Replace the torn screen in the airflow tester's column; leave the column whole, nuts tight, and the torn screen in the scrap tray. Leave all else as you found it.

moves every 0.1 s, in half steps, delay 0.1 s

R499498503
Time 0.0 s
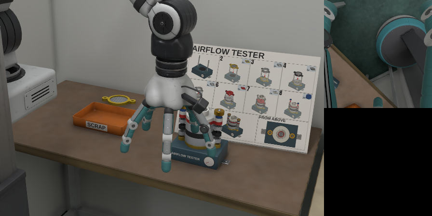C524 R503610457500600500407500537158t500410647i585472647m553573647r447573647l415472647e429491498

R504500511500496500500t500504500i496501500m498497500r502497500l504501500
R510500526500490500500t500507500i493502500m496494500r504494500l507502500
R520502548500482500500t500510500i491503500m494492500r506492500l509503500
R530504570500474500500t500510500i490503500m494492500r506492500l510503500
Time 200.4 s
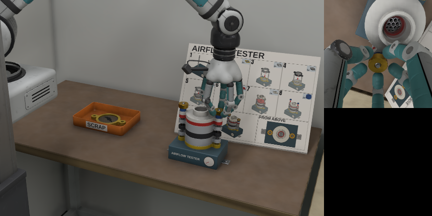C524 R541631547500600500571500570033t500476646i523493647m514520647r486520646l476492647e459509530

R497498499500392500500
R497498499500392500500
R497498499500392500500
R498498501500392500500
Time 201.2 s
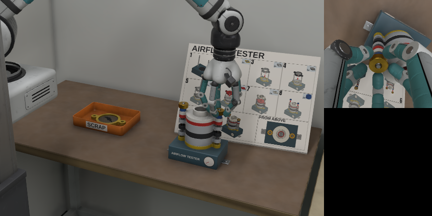C524 R540631547500600500428500569033t500476646i523493647m514520647r486520646l476492647e459510530

R497498499500394500500i495502500l505502500
R497498499502420499500t500505500i495502500m497495500r503496500l506502500
R497498499502462499500t500506500i495502500m497495500r504495500l506502500
Rt500501499i499500499m500499499r504495499l501500499
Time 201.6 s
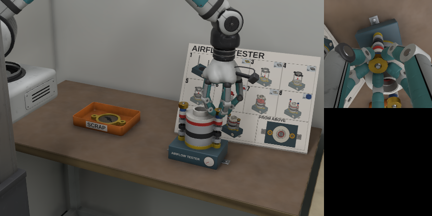C524 R540631547500600500400500504026t500479647i520494647m512517647r487517647l480494647e459509530

Rt500504498i494501497m497495497r503496497l506502497
Rt500508495i488503493m493490493r506491493l511504493
Rt500513494i483504491m490486491r509488491l516506491
R497498499500510500500t500512494
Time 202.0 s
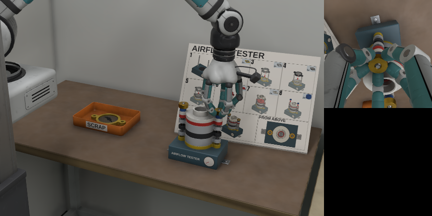C524 R540631547500600500400500500023t500480647i519495647m511516647r489516647l481494647e459509529

R497496499500548500500r509488492
R497496499500586500500r508487492
R497498499500604500500
R497498499500608500500
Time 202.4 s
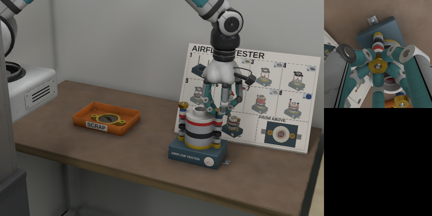C524 R540631547500600500405500533022t500481647i519495646m511515647r489516646l482494646e459510529

R497496499500610500500
R497496499500608500500
R497496499500608500500
R497496499500608500500
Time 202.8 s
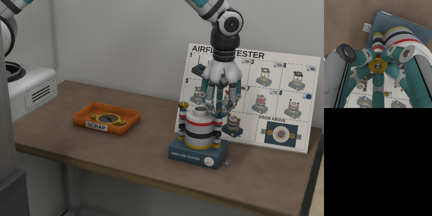C524 R540631547500600500457500590022t500481647i519495646m511515647r489516646l482494646e459510529

R497498499500608500500
R497498499500608500500
R497496499500610500500
R497496499500610500500
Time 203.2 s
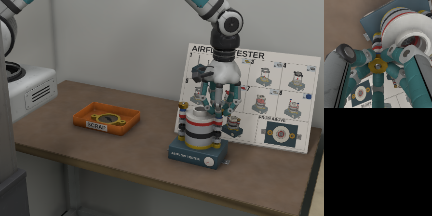C524 R540631547500600500534500594022t500481647i519495646m511515647r489516646l482494646e459510530

R497498499500608500500
R497498499500608500500
R497496499500608500500
R498496501500608500500
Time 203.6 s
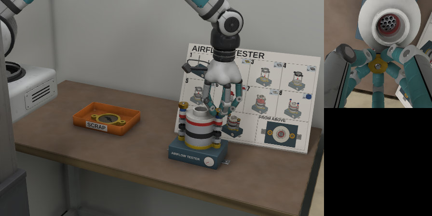C524 R540631547500600500591500541022t500481647i519495646m511515647r489516646l482494646e459510530

R498496501500608500500
R497496499500608500500
R497498499499608498500
R498498501499608498500
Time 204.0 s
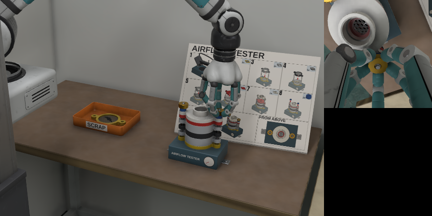C524 R540631547499600500593500463022t500481647i519495646m511515647r489516646l482494646e459510530

R498496501500608500500
R497496499500610500500
R497498499500610500500r507486492l516504492
R498498501499608498500
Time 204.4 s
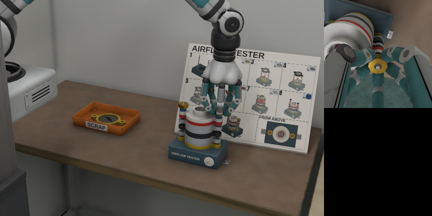C524 R540631547499600500538500408022t500481647i518495646m511515647r489516646l482494646e459510530

R498496501499608498500
R498496501500608500500
R498498501500608500500t500510495i487503493m492489493r507489493l513504493
R498498501499608498500t500504498i494501497m497495497r503495497l506502497
